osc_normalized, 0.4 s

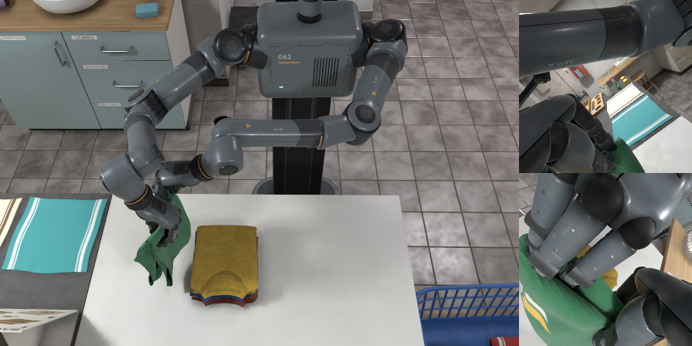R 597 -378 234, 15 -27 -95, 5 96 -27, 2, tips 15 32 125, 24 50 125, 6 52 127, -13 49 122. L 487 -366 265, 0 -31 -95, 1 95 -31, 0, tips 14 -39 123, 24 -51 125, 6 -53 125, -13 -48 121. Base. Camera 1210 -100 1284, -60 -3 -80, -1 100 -3

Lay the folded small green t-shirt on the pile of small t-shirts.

[-0.006, -0.036, -0.122, -0.029, -0.001, 0.000, 1.00, 0.000, 0.000, 0.000, 0.000, 0.000, 0.000, 0.000, 0.000, 0.000, 0.000, 0.000, 0.000, -0.002, -0.032, -0.127, -0.028, -0.004, 0.000, 1.00, 0.000, 0.000, 0.000, 0.000, 0.000, 0.000, 0.000, 0.000, 0.000, 0.000, 0.000, 0.000, 0.000, 0.000, 0.000]
